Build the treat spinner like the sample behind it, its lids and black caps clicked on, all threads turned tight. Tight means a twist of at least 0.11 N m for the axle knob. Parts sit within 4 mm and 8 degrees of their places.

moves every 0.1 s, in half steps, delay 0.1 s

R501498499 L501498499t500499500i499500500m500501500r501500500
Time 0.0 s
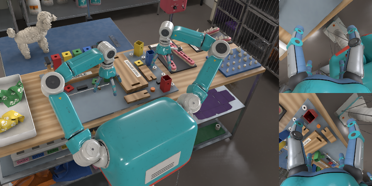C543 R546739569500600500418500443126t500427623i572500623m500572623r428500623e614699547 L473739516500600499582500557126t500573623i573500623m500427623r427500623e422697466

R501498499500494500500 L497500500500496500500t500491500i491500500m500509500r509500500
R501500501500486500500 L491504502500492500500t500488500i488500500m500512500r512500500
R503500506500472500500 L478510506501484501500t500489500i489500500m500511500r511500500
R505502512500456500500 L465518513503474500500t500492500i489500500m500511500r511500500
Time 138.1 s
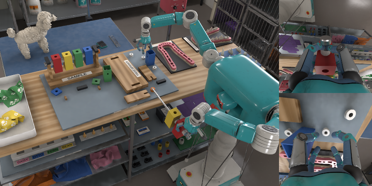C543 R524789668500600499519501598045t500472623i528500624m500530623r471500623e595719663 L577778475487597521478518404036t500510621i510500623m500460623r460500622e637710418

Rt500502500i498500500m500498500r502500500 Lt502478485i461503462m508544475r543505476
R501502501m500499500r501500500 Lt502478485i461503462m508544475r543505476
R500508500 Lt502478485i461504462m508544475r543505476
R500518500501500501500 Lt502478485i461504462m508544475r543505476
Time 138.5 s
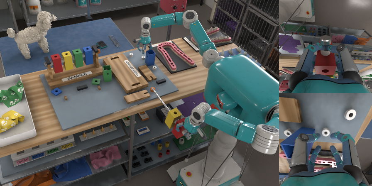C543 R524790668500600499519501598040t500474623i526500623m500527623r473500623e595720663 L577778475487597521478518404036t500510621i510500623m500460623r460500622e637710418

R500524500 Lt502478485i461504462m508544475r543505476
R500528500 Lt502478485i461504462m508544475r543505476
R501528501 Lt502478485i461504462m508544475r543505476
R501528501 Lt502478485i461504462m508544475r543505476
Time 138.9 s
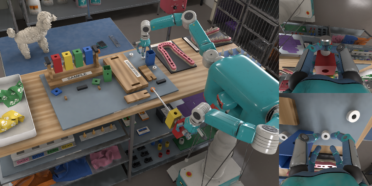C543 R524796668500600500519500598040t500474623i527500623m500527623r473500623e593720662 L577778475487597521478518404036t500510621i510500623m500460623r460500622e637710418

R501528501 Lt502478485i461504462m508544475r543505476
R501528501 Lt502478485i461504462m508544475r543505476
R501526501 Lt502478485i462504462m508544475r543505476
R503520500 Lt502478485i462504462m508544475r543505476
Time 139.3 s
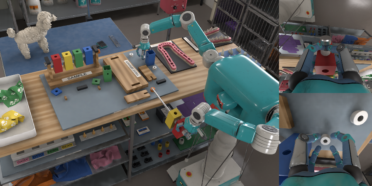C543 R524803668500600500519500598040t500474623i527500623m500527623r473500623e591722662 L577778475487597521478518404036t500510621i510500623m500460623r460500622e637710418

R503512500 Lt502478485i462504462m508544475r543505476
R500504500 Lt502478485i462504462m508544475r543505476
R500500500 Lt502478485i462504462m508544475r543505476
Lt502478485i462504462m508544475r543505476
